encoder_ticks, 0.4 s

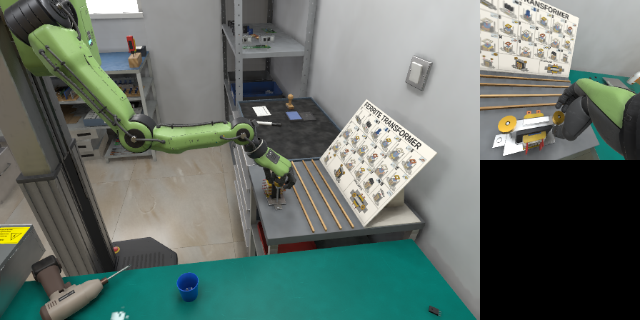R joints 28 11 66 -57 38, 651 -276 943, 12 19 -97, 81 -58 -1, 34, tips 11 22 124, 23 71 126, 6 71 125, -10 41 60. Torso joints 877. Base. Camera 393 -1007 1519, 15 83 -54, 98 -18 -1
2361,2178,2803,1396,2480,34,11,22,124,23,71,126,6,71,125,-10,41,60,877,0,0,2048

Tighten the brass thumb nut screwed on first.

2360,2177,2804,1401,2432,36,15,21,125,23,72,125,6,72,125,-10,41,66,877,0,0,2048
